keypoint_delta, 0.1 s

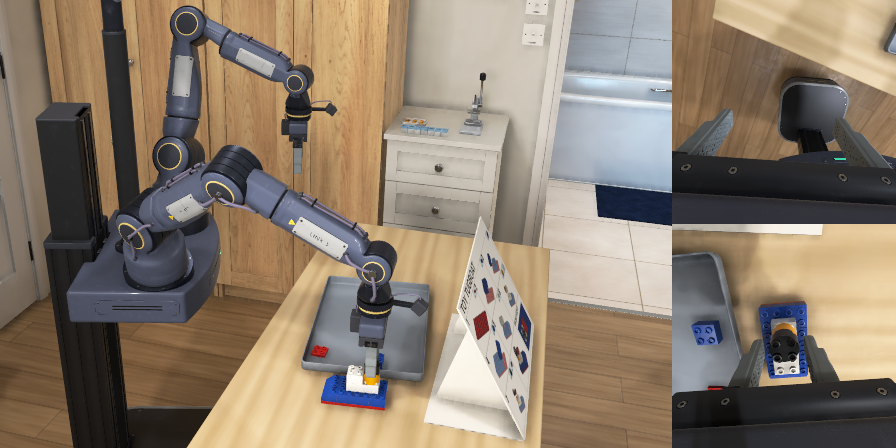R 93 892 1284, 0 100 0, -15 0 -99, 43. L -84 729 1984, 0 100 0, 2 0 -100, 110. Camera 1798, 1 42 91, 100 -2 0

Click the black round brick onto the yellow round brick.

R501500499 L500500500
